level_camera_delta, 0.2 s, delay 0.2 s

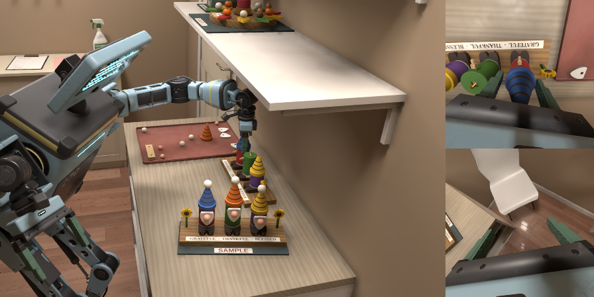R -313 653 689, 50 82 -28, -48 0 -88, 110. L 122 803 1516, 1 100 0, -2 0 100, 66. Base. Camera 920, 2 48 88, 100 -5 0

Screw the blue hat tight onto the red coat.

R500500500 L500500500499396500500 B500500500
